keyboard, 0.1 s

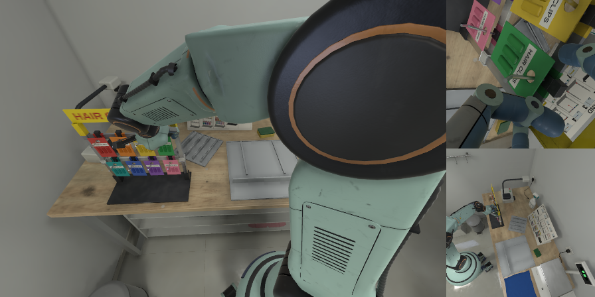R -218 386 418, -16 83 53, 5 -53 85, 67, tips 0 29 103, 40 24 147, -42 24 146. Base. Camera 678, 0 71 71, 100 0 0

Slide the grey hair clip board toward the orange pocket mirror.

-
